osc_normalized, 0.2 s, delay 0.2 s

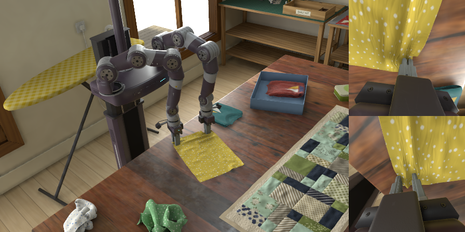R 259 22 14, 1 1 -100, 93 -37 0, 27. L 338 200 14, 0 0 -100, -93 37 0, 3. Base. Camera 1366 -1011 1214, -60 57 -56, 72 69 -9

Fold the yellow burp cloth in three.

[0.014, -0.009, -0.006, -0.002, 0.004, -0.002, 0.59, 0.000, 0.000, 0.000, 0.000, 0.000, 0.000, 0.89, 0.000, 0.000, 0.000]
